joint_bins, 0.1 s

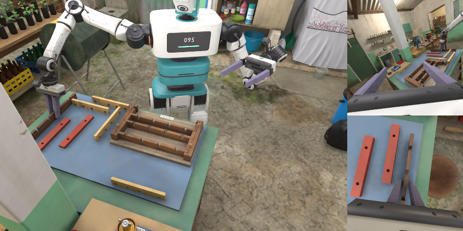R joints 56 123 -91 99 -74 43 -1, 200 -680 898, 23 -12 -97, -46 -89 0, 26. L joints 11 28 23 135 -80 80 -36, 389 148 1172, 42 -90 -14, -90 -39 -19, 128. Torso joints 394. Base. Camera 1139 -240 1701, -72 13 -68, 16 99 2

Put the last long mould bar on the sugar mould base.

128 128 128 128 128 128 128 1 128 128 128 128 128 128 128 255 128 128 128 128
